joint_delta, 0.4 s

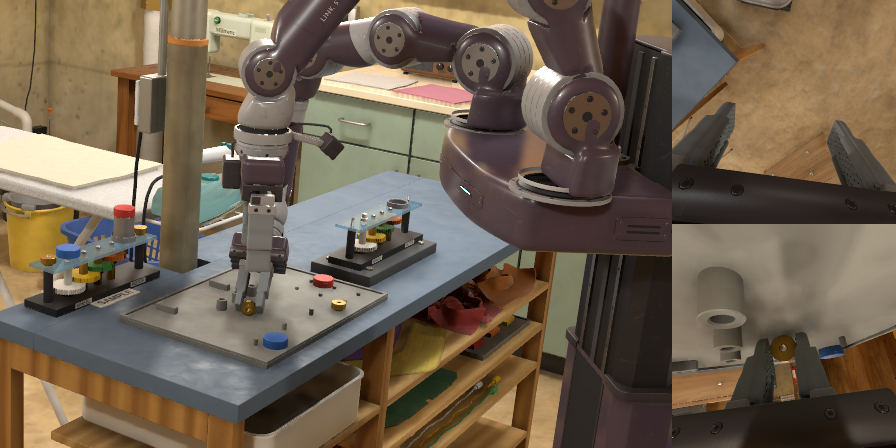R joints 36 85 8 80 62 51 -170, 412 -254 28, 17 72 -68, -97 24 1, 25. L joints 1 19 31 94 0 36 -1, 445 193 275, 0 0 -100, 0 100 0, 94. Torso joints 900. Base. Camera 551 1513 712, -15 -95 -29, -99 13 8

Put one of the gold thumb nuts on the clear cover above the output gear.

R477453507542494449530475 L500500500500500500499500 B500500500
